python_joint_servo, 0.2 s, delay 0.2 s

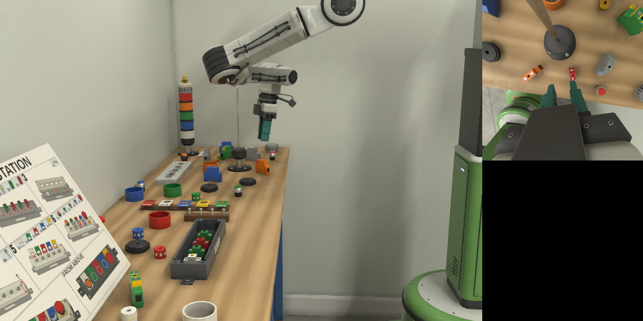R joints 0 68 113 121 125 91 33, 573 -341 113, 13 5 -99, 33 -94 0, 29. Torso joints 540. Base. Camera 435 1451 459, 12 -97 -23, -99 -12 -3
arm.servo_j([0.005, 1.179, 1.973, 2.117, 2.188, 1.583, 0.569])
arm.gripper.move(0.029)
torso.move(0.540)
base.move(0.000, 0.000, 0.000)

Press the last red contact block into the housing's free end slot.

arm.servo_j([0.079, 1.144, 1.978, 1.990, 2.216, 1.523, 0.591])
